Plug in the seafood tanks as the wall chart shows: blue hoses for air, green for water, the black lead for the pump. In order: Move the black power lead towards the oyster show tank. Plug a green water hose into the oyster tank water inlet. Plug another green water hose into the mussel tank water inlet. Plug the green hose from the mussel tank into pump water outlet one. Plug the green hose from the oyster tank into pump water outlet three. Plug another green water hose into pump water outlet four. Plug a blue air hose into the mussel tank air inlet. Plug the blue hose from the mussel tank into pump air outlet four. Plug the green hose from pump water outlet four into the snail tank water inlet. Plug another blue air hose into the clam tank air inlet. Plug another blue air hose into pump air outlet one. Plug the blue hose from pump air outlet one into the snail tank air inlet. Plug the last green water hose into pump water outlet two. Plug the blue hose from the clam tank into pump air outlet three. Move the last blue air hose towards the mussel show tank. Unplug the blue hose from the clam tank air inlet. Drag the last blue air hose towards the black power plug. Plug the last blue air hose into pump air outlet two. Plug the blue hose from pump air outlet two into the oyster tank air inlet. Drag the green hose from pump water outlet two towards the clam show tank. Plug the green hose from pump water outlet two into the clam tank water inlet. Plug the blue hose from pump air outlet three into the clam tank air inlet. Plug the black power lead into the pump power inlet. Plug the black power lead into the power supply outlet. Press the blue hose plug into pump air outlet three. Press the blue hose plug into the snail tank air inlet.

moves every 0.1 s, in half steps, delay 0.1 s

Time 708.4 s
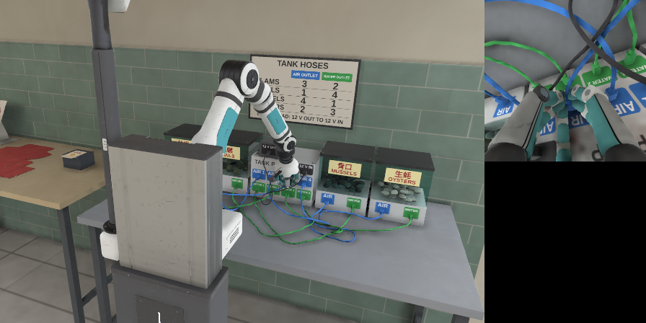C520 R555663629516590541505458590012t500491644i513497646m512513646r488509647l493498643e499540541

Ri478506486m485483487r518483484l515504490
hold
Rm485484487
R501496498
R500494503503500500500
R500494506504500498500t500509494i481504488m487487489r516486487l512503492
R502494510t500508495i483504490m488489491r515488489l510502494
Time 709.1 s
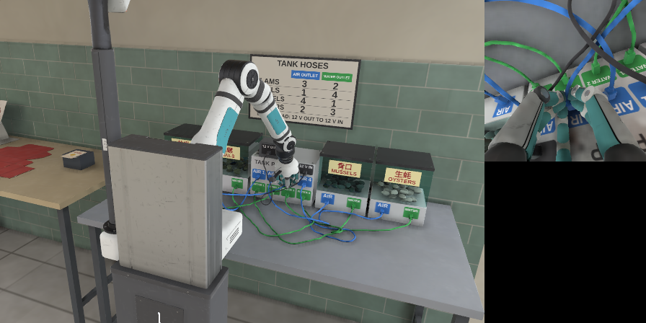C520 R555663629516589542505457590011t500491644i513497646m512512645r488509647l493499643e499540541

R504496511t500509494i481505488m487487490r516486487l512503492
R507496514t500511493i479506486m486486488r517485485l514504490
R508496515t500512493i478506486m485485488r518485485l515505490
R509496518
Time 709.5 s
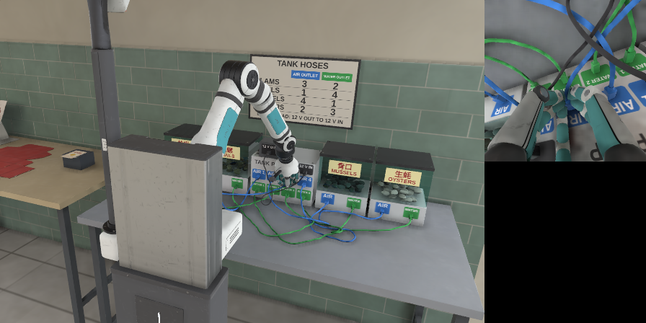C520 R555663630516589542505457590011t500490645i513496646m512510645r488507646l493497643e500540542

R507494519
Rt500513492
Ri478508485
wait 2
R505496507t500511493i481507487m488489490r514488488l511506491
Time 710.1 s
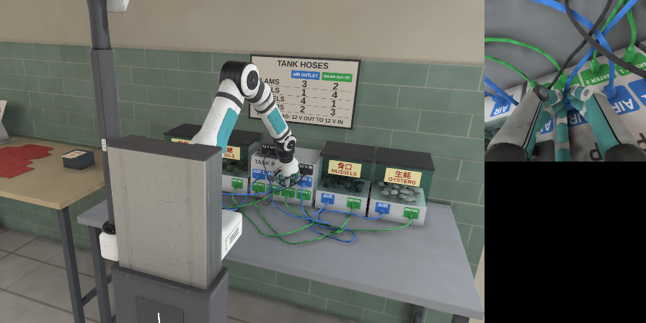C520 R555663631516590542505457590011t500489645i513495646m512509645r488506645l493496643e500541542

R501498498t500500498i494503494m495498496r506498495l499501498
R500498497t500487501i509498499m503509501r496511500l485496503
R500496494t500483502i514496501m505513502r494515501l480495504
R498496493t500483502i515496501m505514502r494516501l482495504
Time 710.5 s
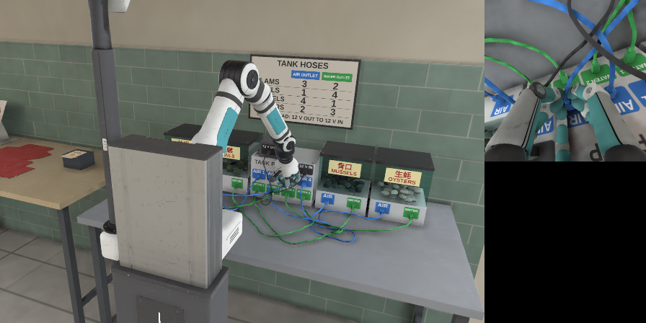C520 R555663630516589542505456590016t500485644i515495645m513511645r486508645l490496642e499540542

R498494493t500491501i509497501m503509501r495516502l488497502
Rt500497500m501503500r496515502l492498501
R503492497t500501500r498514502
R503484497i499500500m499498500r500509502l500499500
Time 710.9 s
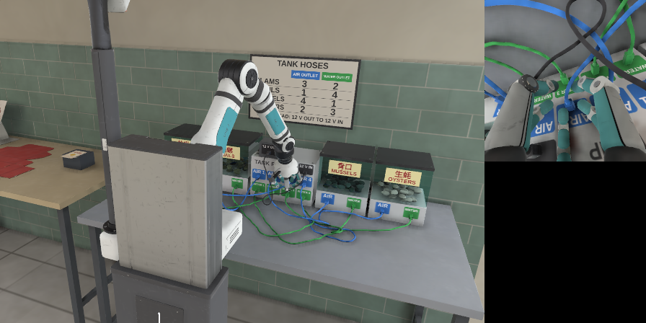C520 R554663629516589543505456590041t500470646i528491646m517524646r482519644l471492647e499540541

R503474497499500502500t500507497i490503496m494491496r506497498l512503496
R503464497497500500500t500513495i482506492m489485492r510488494l521505491
R504454495496500502500t500514494i481506491m488484490r511485492l521506490
R501448496496500502500t500507497i491503496m494492495r506491496l510503495
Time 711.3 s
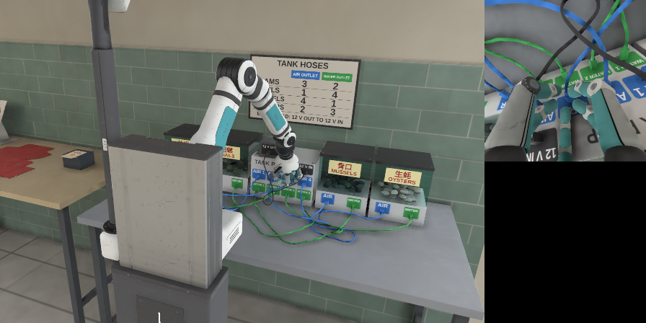C520 R555657628516590541505457590020t500480643i516495641m510513641r490514641l484495641e497538539

R501446496496500502500t500489505i515495507m509513507r491512507l485495507
R500454497496500502500i517495508
R500468497
R500482497
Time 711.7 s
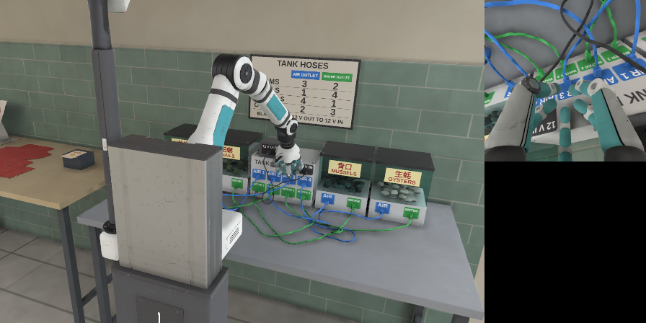C520 R555647628515591539506460591036t500473646i524492646m515521646r485521646l476492645e495535535

hold
hold
hold
R500488497t500497500i503499500m502503500r498503500l496499500
R498476496t500495500i505499500m503504500r497504500l495499500
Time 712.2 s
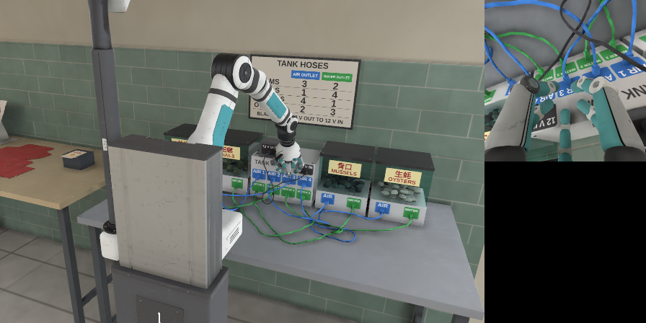C520 R555646627515591539506460592042t500471647i527491646m517523647r483523647l473491646e494535534

R495458491l495499500
R492444485i503499500
R482434475
R470430467497500500500
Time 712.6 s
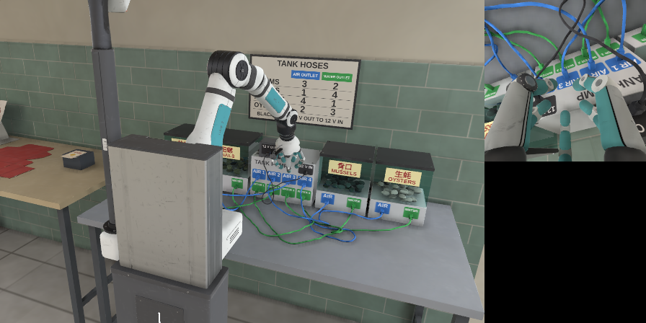C520 R554638626515591539506460591051t500466647i531490646m519527647r480527647l468490646e491532530

R456432463
R443438462
R422454474496500502500
R406472491
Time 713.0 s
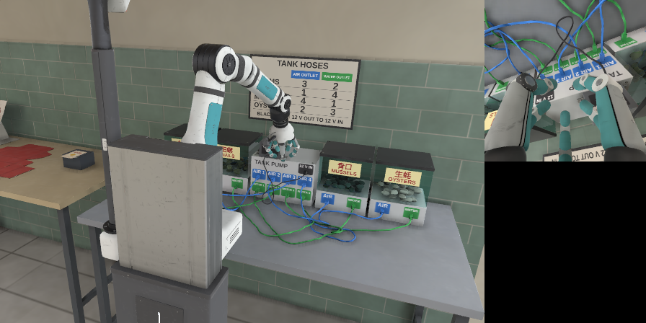C520 R544624618515591538506461592051t500466647i532489646m520527647r480527647l468490646e481527517

R394490508
R387500517497498503500
R387510526
R393518531497500500500
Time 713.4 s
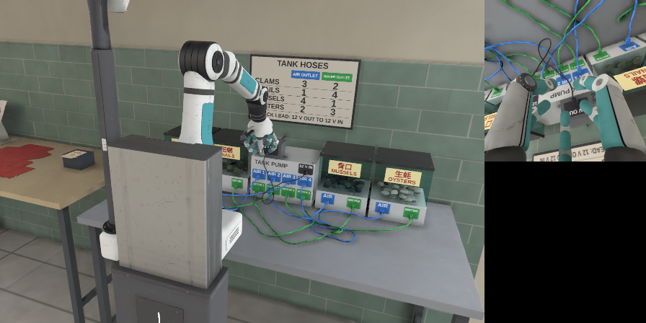C520 R522620619514592536506463593051t500466647i532489646m520527647r480527647l467490646e474526510

R408534538496500502500
R422548547
R432558553
R437562557499500502500
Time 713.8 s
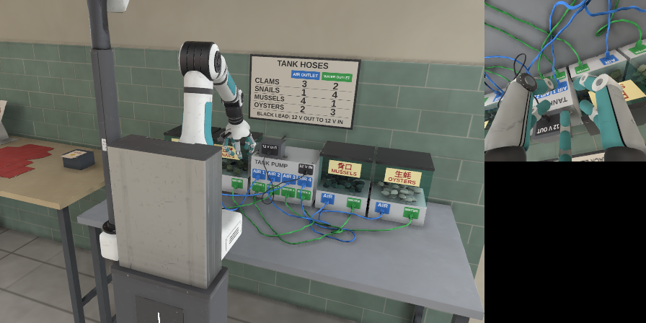C520 R503626627514593534506465594051t500466647i532489646m520527647r480527647l467490646e473526517

R441564555
R446564552500498503500
R457560545500498503500
R468556538
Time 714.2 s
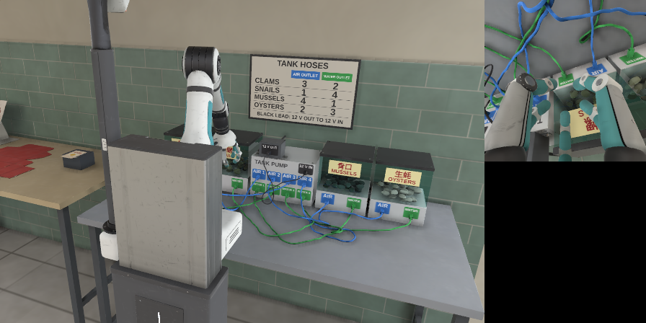C520 R487642641513594532506467594051t500466647i532489646m520527647r480527647l467490646e473531533

R480542527500500500500
R489526517
R495510506
hold
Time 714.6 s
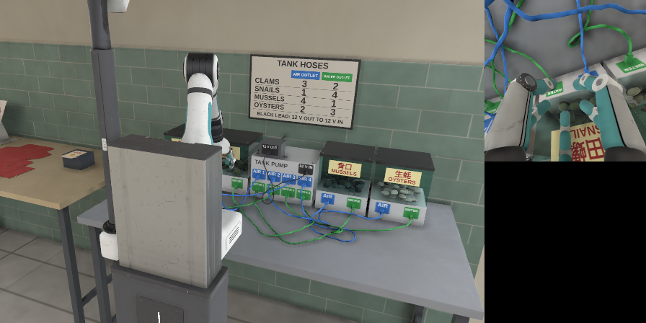C520 R482652648513594531506468594051t500466647i532489646m520527647r480527647l467490646e471536544

hold
R503498497
hold
hold
R492508504499500502500
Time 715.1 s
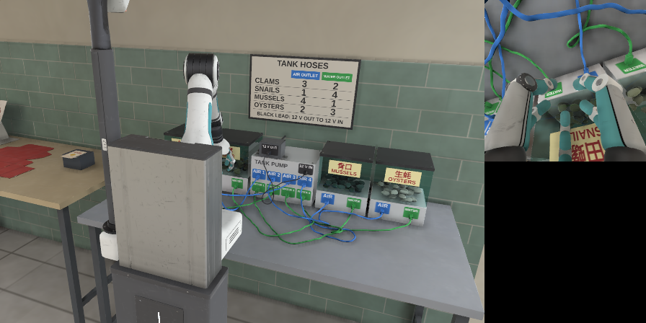C520 R482652648513594532506467594051t500466647i532489646m520527647r480527647l467490646e471536544

R480520512
R468534523497500503500
R460542526497500503500
R461548525496500502500
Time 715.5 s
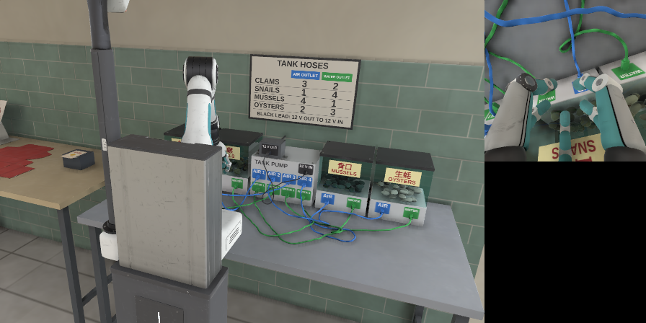C520 R477658652511595530507469595051t500466647i532489646m520527647r480527647l467490646e470539549

R466546521496500502500
R478536513
R489524507500500503500
R497510500
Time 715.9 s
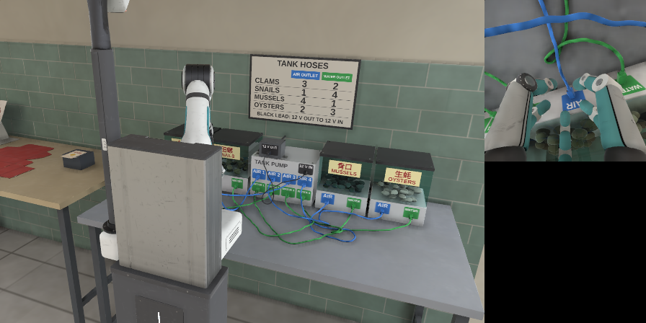C520 R470668656511596527507472596051t500466647i532489646m520527647r480527647l467490646e468545558

hold
hold
hold
R503506503504500498500t500502500i499501500m499498500r501498500l501500500
R508516506509500495500t500505500i496502500m497496500r503496500l505501500
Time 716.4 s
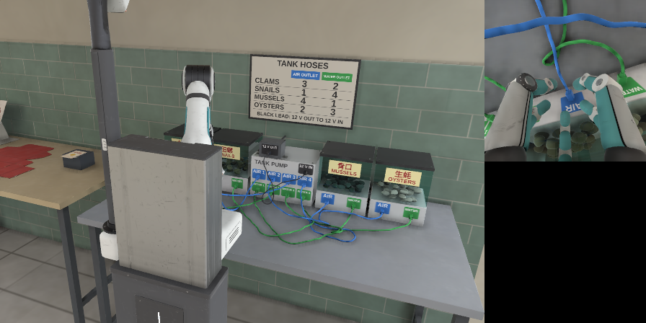C520 R470669656510596528507472596051t500466647i532489646m520527647r480527647l467490646e468546559

R509528508515500492500
R509532511519500493500t500502499i497501499m498498499r502497499l502501499
R508530509515500494500t500507497i490503496m494491496r506491496l509503496
R506524505510500498500t500501500i499500500m500499500r501500500l501501500
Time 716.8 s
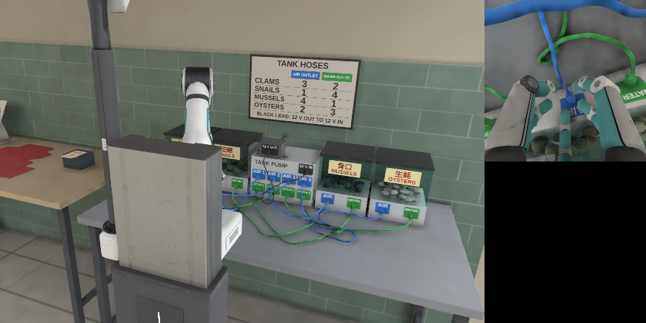C520 R472674659514592537506462592042t500471647i529491646m517524647r483524647l472490646e467548561

R502516504t500499501m501501501r499503501
R502510501r497505502l497499502
R502504501501500498500r497506502
Rr497506502
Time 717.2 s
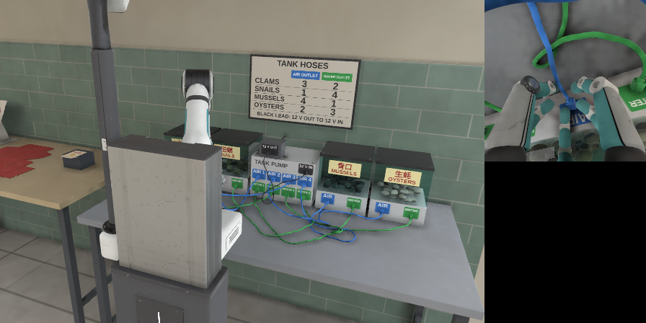C520 R472679660516590541506458591037t500472646i527491646m516522646r485519645l473491646e467550563

Rr496507502
Rt500502500i499500500m499499500r499504502l501500500
Rt500505500i496501500m497496500r501500502l504501500
Rt500508500i493502500m495494500r504496501l508503500
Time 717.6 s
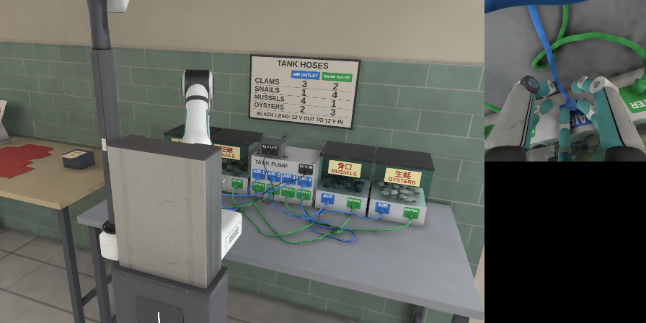C520 R472679660516590541505457590038t500472647i527491646m517523646r485519645l473491646e466550563

Rt500510500i490503500m494492500r506494501l510503500
Rt500511500i489504500m493491500r499503500l511504500
Rt500505500i490503500m500501500l505502500
Rt500505500i495502500l505502500
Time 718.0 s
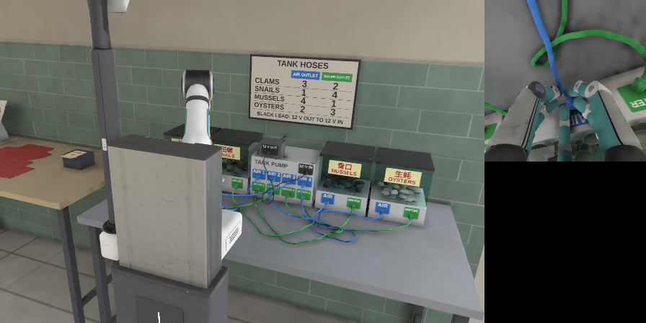C520 R472679661516590541505457590024t500483647i518494647m513517648r487516647l482494647e467550563

Rt500502499i498501499m496495498r502500500l502501499
Rt500506497i492502495m491488495r506494498l508502496
Rt500506496r506493497
Rt500507496i490502494m491489493r507493496l507502496
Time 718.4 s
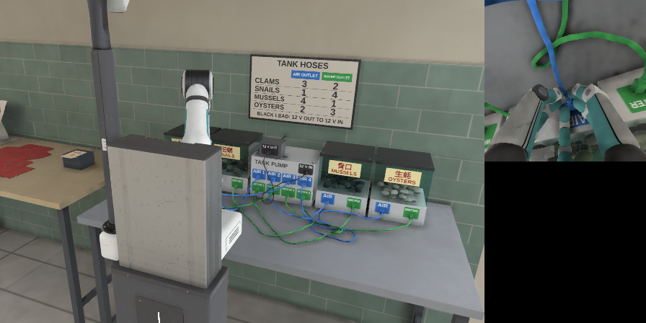C520 R472679661516590541505457590022t500486647i515496647m512516648r486517646l487496646e466550563

Rt500505498i492501496m493491495r506495497l503501498
hold
hold
R502498501
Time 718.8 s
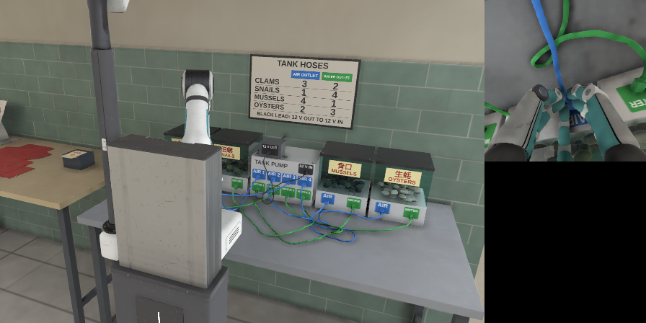C520 R472679661516590541505457590019t500487646i515496646m512515648r487515645l492498643e466550563

R500496506503500500500
R501496508i492502496m492492495
R504496511
R505496512
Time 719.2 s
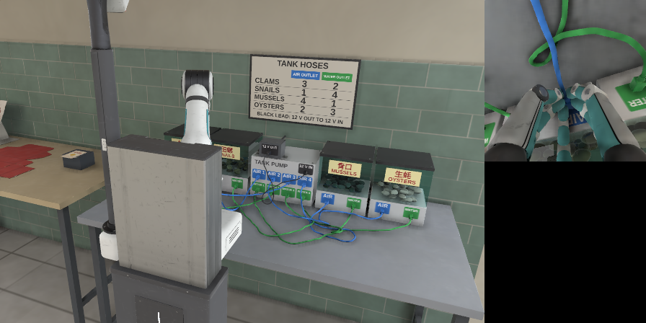C520 R472679662516589542505457590017t500486647i514495646m512512647r486512645l492498643e466550563

R507496514t500506497
R507498516
R507498519
R507498519t500507496i491505495m492494495r506500498l502502499
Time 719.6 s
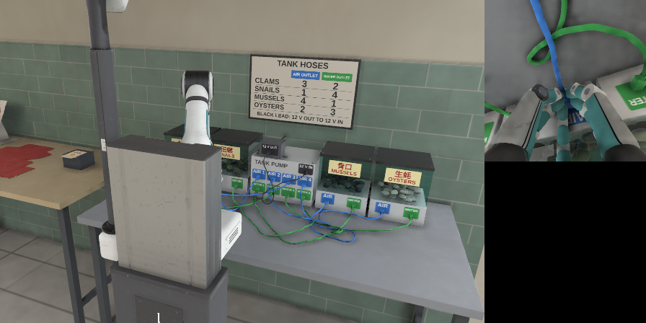C520 R472678662517589542505457590015t500485647i514494646m512510646r487509644l492496643e467551564

Rt500509495i490505494m491494494r506500498l503503498
Ri489506494m490493494r507500498l504504498
Rt500511495i488506493m489493494r507499497l505504497
Rm490492494r506498497
R505498507t500504496i495504495m494498496r502503499l498502499
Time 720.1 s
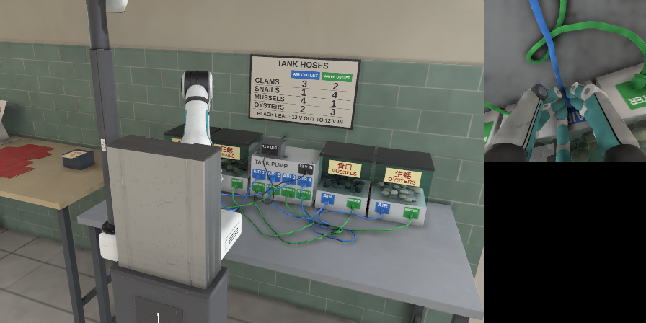C520 R472678663517589542505456590014t500485647i514493646m512509646r488507643l493495643e466551564

R501498498t500491499i508499499m503509500r495512502l484498503
R500498497t500482500i517496501m508517501r491518504l476495504
R500496494t500481501i518496501m508517501r490519504l477494504
R498492490t500488500i512497501m506513501r490521504l486496502
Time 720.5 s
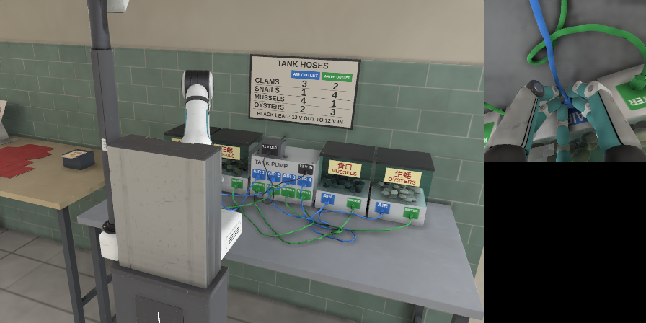C520 R472679662517589543505456590025t500477646i521493645m515516646r487511643l482493645e466550564

R496488486t500496500m502506501r490521504
R496482486496500502500m500502500r492520503
R494476485489500504500t500501500r494518503
R492466485484500507500r495515502
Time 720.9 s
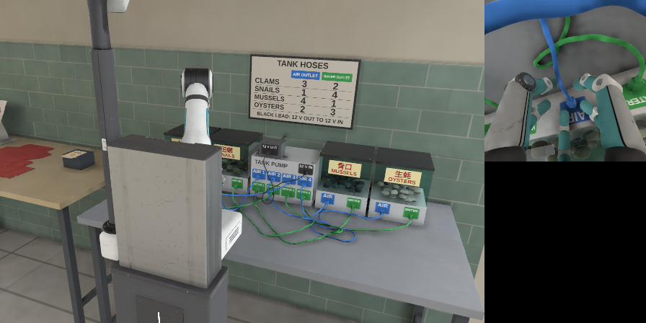C520 R471677659517589541506457590052t500465647i532490646m520528647r479525646l468490647e466548561

R489458483479500509500r497510502
R486460486481498507500r499504501
R486466491485498506500r503493500
R491480495492500504500r504489499
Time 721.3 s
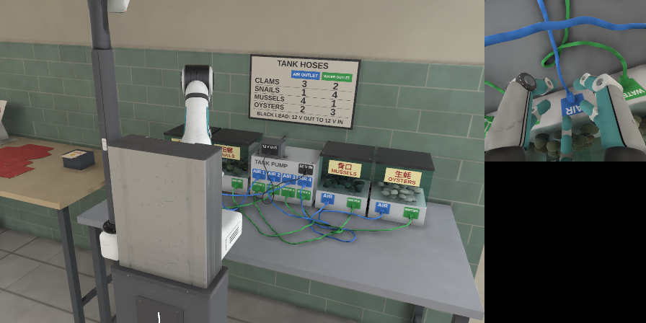C520 R469670656512595530507469595061t500466646i532490646m520528646r475540648l468489647e467545558

R498492496497500503500r504490499
Rr503494499
hold
R501496498
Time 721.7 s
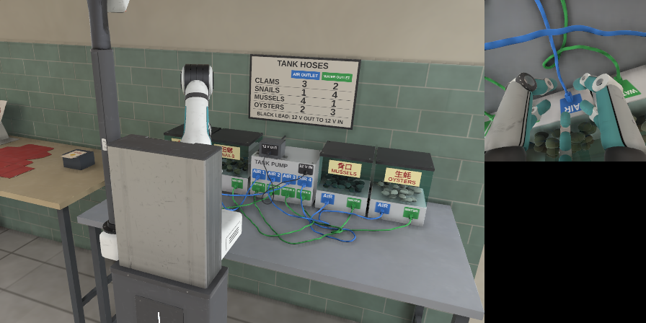C520 R468668655510596526508473596053t500466646i532490646m520528646r479529647l468489647e467545558

R500486497
R500472494
R497452487
R497434482t500498500i502499500m501501500r499501500l498499500
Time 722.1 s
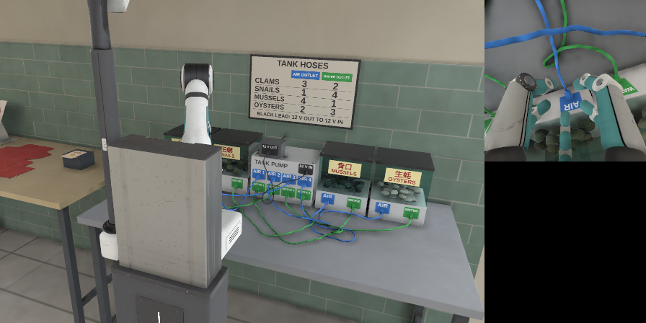C520 R468666655510596526508473596052t500466646i532490646m520528646r480528647l468489647e467544556

R497422469t500495500i505498500m503504500r497504500l495498500
R498416456t500491500i508497500m505507500r495507500l492497500
R498414441t500490500i510497500m507509500r493508500l490497500
R498416428t500489500i511497500m507509500r493509500l489497500
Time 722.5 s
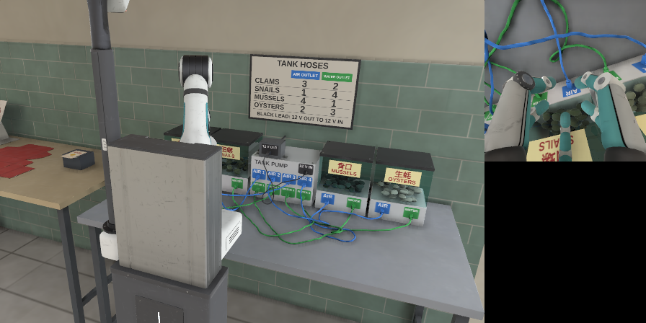C520 R467651650510596526507473596058t500463647i535488646m521530646r478530647l465488647e467536545

R497422419498500499500t500492500m505507500
R495430412i505498500m503504500
R495440407
R496446405
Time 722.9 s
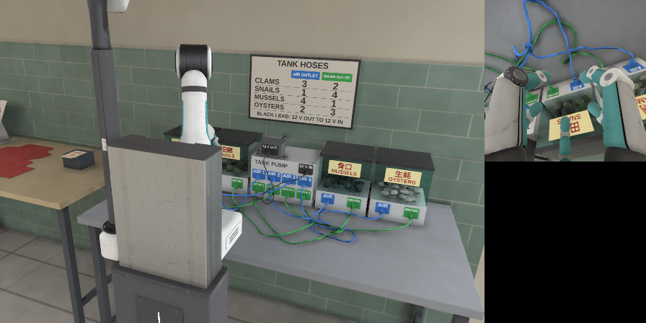C520 R466632632510596526507473596083t500450647i547485646m529540647r471540647l453485647e468528524

R495450410
R494454417
R496464436
R499476457
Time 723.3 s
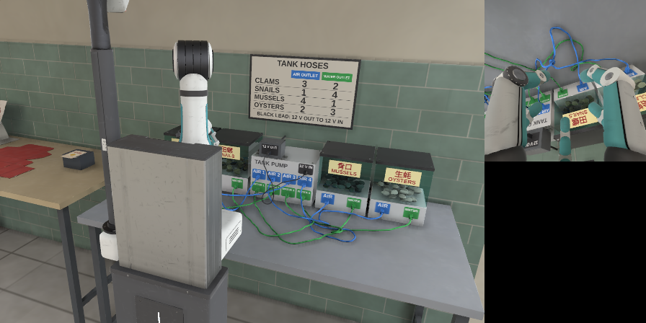C520 R464621612510596527507473596084t500450647i548484646m529541647r471540647l453485647e470525501

R501490480
hold
hold
hold
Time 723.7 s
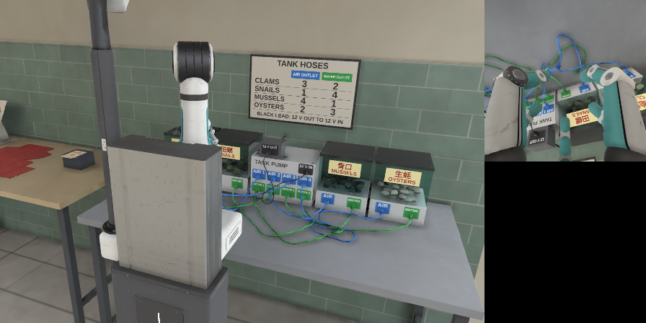C520 R464618607510596526507473596084t500450647i548484646m529541647r471540647l453485647e471525495

hold
hold
R501498498
hold
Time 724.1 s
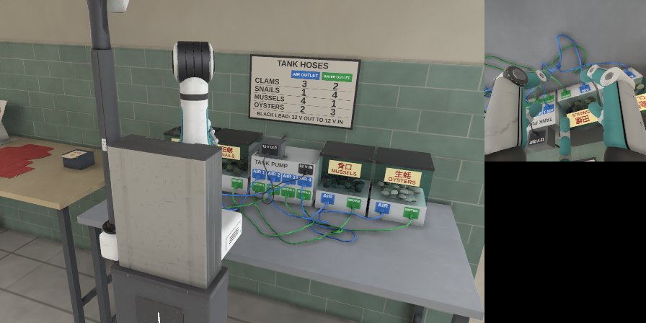C520 R464618607510596526507473596084t500450647i548484646m529541647r471540647l453485647e471525495

hold
hold
hold
hold
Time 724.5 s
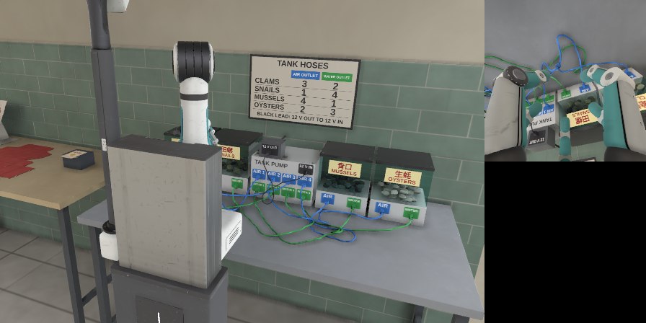C520 R464618607510596526507473596084t500450647i548484646m529541647r471540647l453485647e471525495

done
